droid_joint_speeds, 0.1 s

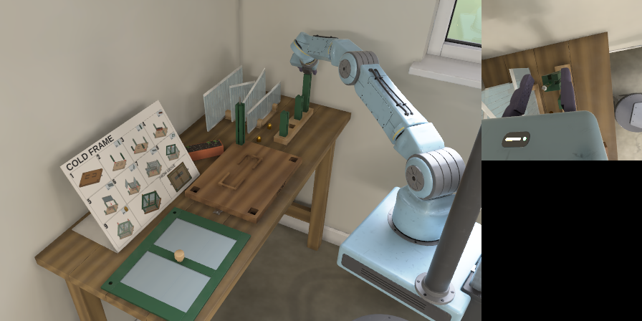R joints 30 69 8 38 -62 64 -127, 718 -446 205, 13 -61 -78, -98 -21 0, 46. Torso joints 587. Base. Camera -173 988 1018, 53 -59 -60, -75 -66 -1

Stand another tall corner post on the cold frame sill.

[-0.02, 0.09, -0.01, -0.06, 0.00, -0.03, 0.04, 0.36, 0.000, 0.000, 0.000, 0.00]
